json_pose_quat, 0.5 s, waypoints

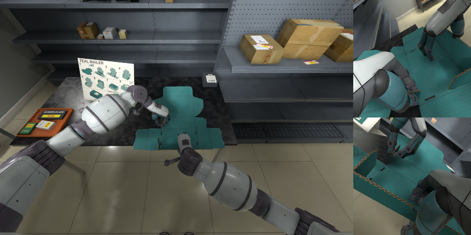R 528 -33 741, 23 0 -97, 97 0 23, 63, tips 21 17 153, 30 99 155, 6 100 154. L 656 95 796, -6 6 -100, -10 99 7, 0, tips 21 -47 153, 30 -66 153, 6 -66 154. Base. Head 0 52. Camera 166 0 1475, 62 0 -78, 0 -100 0
{"right": {"position": [0.528, -0.033, 0.741], "rotation": [0.081, 0.701, 0.704, 0.079], "gripper": 0.063, "thumb": [0.021, 0.017, 0.153], "index": [0.030, 0.099, 0.155], "middle": [0.006, 0.100, 0.154]}, "left": {"position": [0.656, 0.095, 0.796], "rotation": [0.029, 0.051, -0.998, -0.032], "gripper": 0.000, "thumb": [0.021, -0.047, 0.153], "index": [0.030, -0.066, 0.153], "middle": [0.006, -0.066, 0.154]}, "base": [0.000, 0.000, 0.000], "head": [0.000, 0.902]}

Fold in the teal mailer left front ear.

{"right": {"position": [0.527, -0.035, 0.725], "rotation": [0.061, 0.703, 0.706, 0.059], "gripper": 0.065, "middle": [0.006, 0.105, 0.158]}, "left": {"position": [0.624, 0.081, 0.771], "rotation": [-0.107, 0.176, -0.978, -0.037], "thumb": [0.023, -0.058, 0.149], "index": [0.030, -0.061, 0.151], "middle": [0.006, -0.060, 0.152]}, "base": [0.001, 0.000, 0.000]}
